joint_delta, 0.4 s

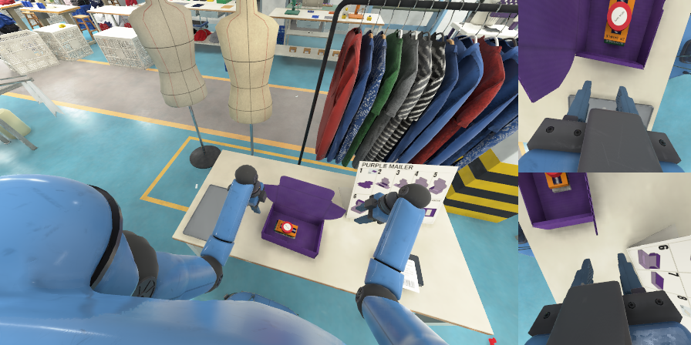R joints 11 20 97 20 -113 -92, 555 -239 198, 11 31 -95, 99 -4 10, 44. L joints -3 7 111 10 -111 -85, 480 159 163, 10 -17 -98, -99 3 -11, 44. Torso joints 781. Camera 102 26 882, 59 21 -78, 33 -94 0

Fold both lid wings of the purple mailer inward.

R500501498500501500500 L609597415582474428499
